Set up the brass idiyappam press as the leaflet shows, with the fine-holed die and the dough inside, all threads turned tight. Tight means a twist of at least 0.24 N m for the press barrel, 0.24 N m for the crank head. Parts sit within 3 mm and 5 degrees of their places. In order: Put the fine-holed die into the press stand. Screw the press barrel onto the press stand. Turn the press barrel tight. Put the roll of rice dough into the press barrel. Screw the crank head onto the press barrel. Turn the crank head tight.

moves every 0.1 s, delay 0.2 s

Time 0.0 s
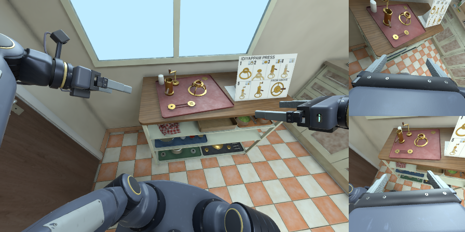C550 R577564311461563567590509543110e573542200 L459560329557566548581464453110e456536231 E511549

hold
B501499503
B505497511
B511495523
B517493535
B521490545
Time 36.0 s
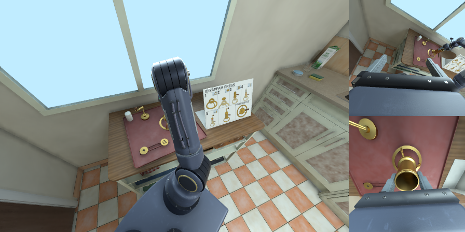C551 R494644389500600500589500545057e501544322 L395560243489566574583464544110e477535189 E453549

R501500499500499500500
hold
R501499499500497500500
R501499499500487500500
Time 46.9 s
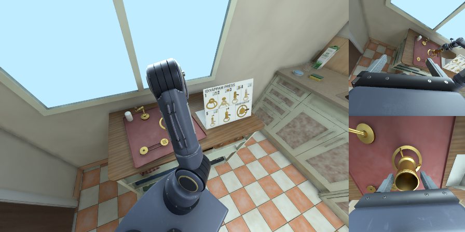C551 R494644389500600500591500541076e499545322 L395560243489566574583464544110e477535189 E453549

R500493499500501500500
R501484499500502500478
R496473500500499501500
R488466500501496503500
R473473502502491504500
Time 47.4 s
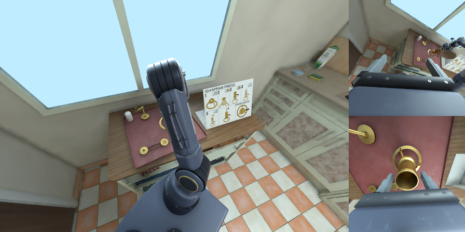C551 R494640389500600500592500540076e500543320 L395560243489566574583464544110e477535189 E453549

R458488503502487505500
R448499505502484505500
R448504505503484505500
R446507504503484506500
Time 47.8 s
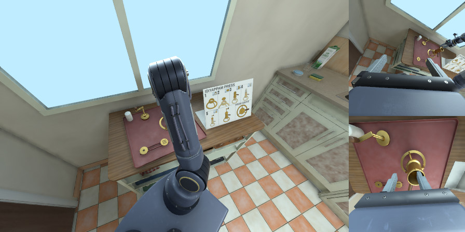C551 R480631390494600502585504553054e498543319 L395560243489566574583464544110e477535189 E453549

R448508504503484505500
R450510505504485504500
R449511505504485504500
R449513504504484503500
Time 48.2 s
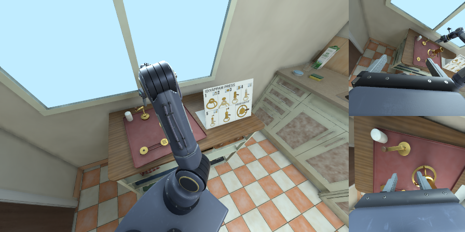C551 R460634392487599503571507570054e492547321 L395560243489566574583464544110e477535189 E453549

R451515504504484502500
R453518504504485502500
R457520505504486502500
R463522504503487501500
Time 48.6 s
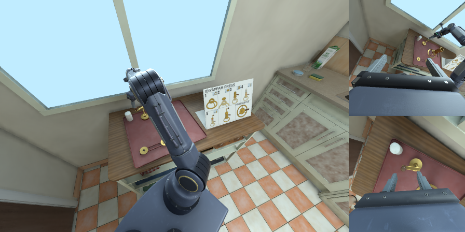C551 R436641395482598505550505586054e480559327 L395560243489566574583464544110e477535189 E453549

R471521503503489501500
R481518502502491501500
R489515501502494500500
R494511501501496500500
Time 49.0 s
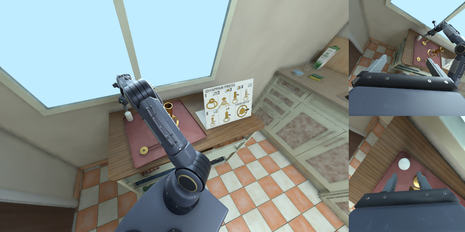C551 R421650397480598506534501594054e473569331 L395560243489566574583464544110e478536189 E453549

R498506500501498500500
R500503500
hold
hold
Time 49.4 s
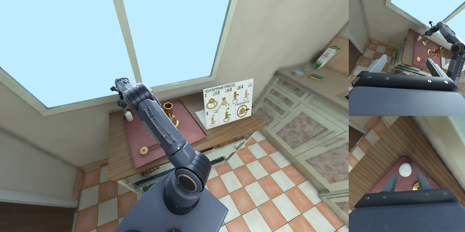C551 R419655397480598506529500596054e472571332 L395560242489566574583464544110e478536189 E453549

hold
hold
hold
R502499500
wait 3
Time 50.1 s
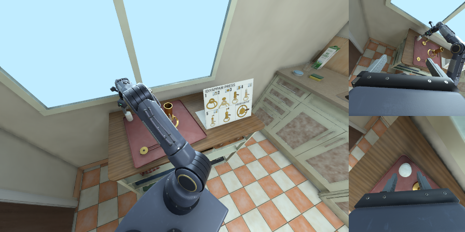C551 R419655397480598506529500596054e472572332 L395560243489566574583464544110e478536189 E453549

R498509498500498500500
R495518496500497500500
R494522497
R495519499
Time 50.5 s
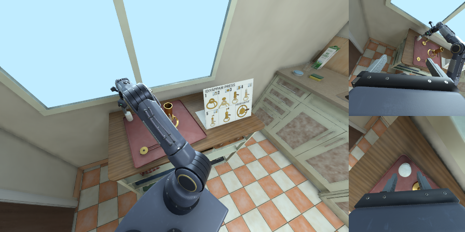C551 R418656397480598506528500596054e472572332 L395560243489566574583464544110e477536189 E453549

R497515499
R498511499
R499506500
R500503500
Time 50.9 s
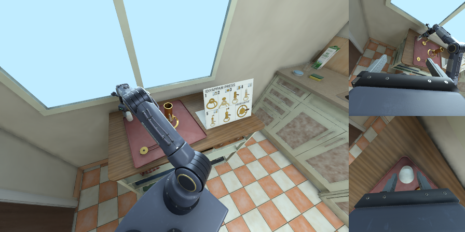C551 R416665396480598505526500596054e469577334 L395560243489566574583464544110e478536189 E453549

R501501500
hold
hold
hold
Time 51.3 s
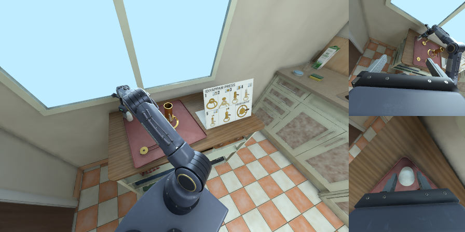C551 R416667397480598506527500596054e469579334 L395560243489566574583464544110e478536189 E453549

R500499499500500500497
hold
hold
R501499499500500500497
hold
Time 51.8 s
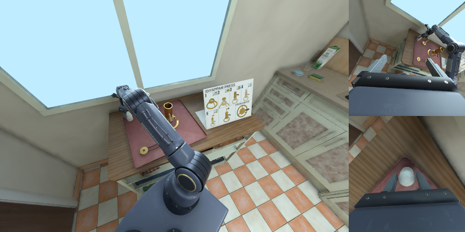C551 R416667397480598506527500596051e469579334 L395560243489566574583464544110e478536189 E453549

R501499500500500501497
hold
R501500499500500500497
R501500499
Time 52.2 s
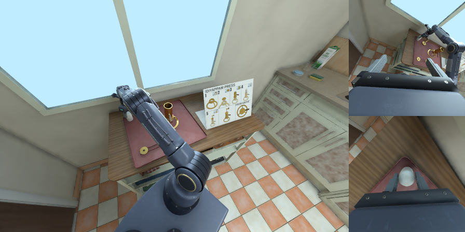C551 R416667397479598505527500596046e469579334 L395560243489566574583464544110e478536189 E453549

R501500499500500500497
hold
R501499500500500500497
hold
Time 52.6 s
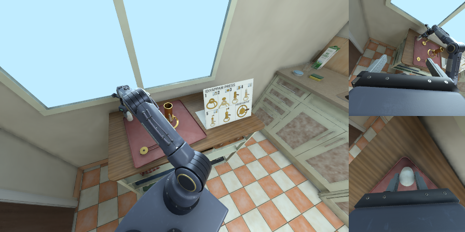C551 R416667397479598506527500596041e469578334 L395560243489566574583464544110e478536189 E453549

R501499500500500500497
hold
hold
R501499499500500500497
hold
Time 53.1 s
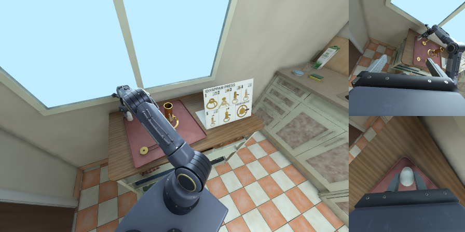C551 R416667397479598505527500596038e469579334 L395560243489566574583464544110e478536189 E453549

hold
R501487499
R501473499500502500497
R502458500500504500500
R505450499500505500500
R507446499500505500500
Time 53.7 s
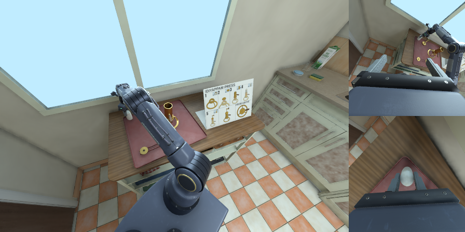C551 R416662397479598506528500596036e470576333 L395560242489566574583464544110e478536189 E453549

R511445499500505500500
R514447498500505500500
R519448498500506500500
R524450497500506500500
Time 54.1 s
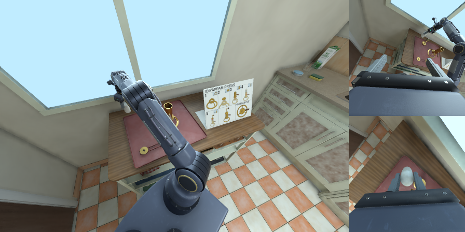C551 R419640397480598507535500594036e474566329 L395560242489566574583464544110e478536189 E453549

R530454497500506499500
R536459496500506499500
R542465495500505500500
R547471495500505500500
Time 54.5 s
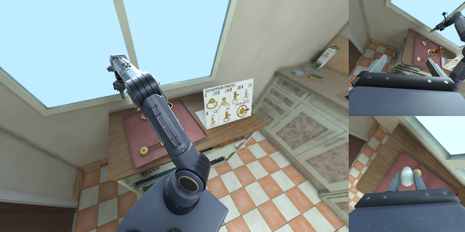C551 R430617396481598509544500590036e484553323 L395560243489566574583464544110e477535189 E453549

R550479495500506500500
R552486494500506500500
R555493494500506500500
R555500494500505500500
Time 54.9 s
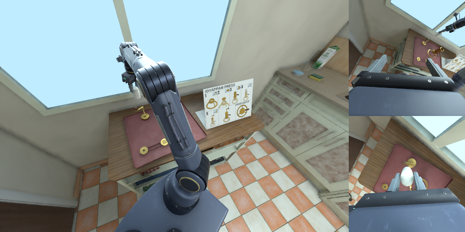C551 R447607394482598511550500587036e494545318 L395560243489566574583464544110e477535189 E453549

R555505495500505500500
R553509494499506500500
R550512494499506499500
R545514495500505499500
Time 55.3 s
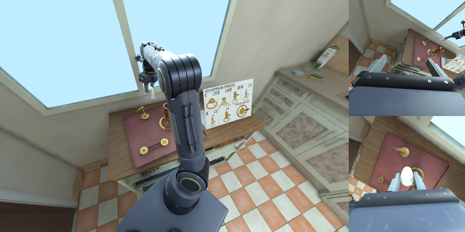C551 R473607392482598512558500582036e513537312 L395560243489566574583464544110e477535189 E453549

R537514496501504500500
R528514496500503500500
R518512497500502500500
R508508498
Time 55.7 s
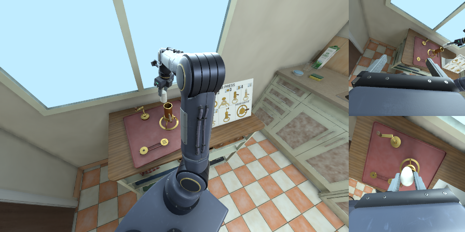C551 R491614390483598514564500577036e522535309 L395560243489566574583464544110e477535189 E453549

R503505499
R500502499
hold
hold
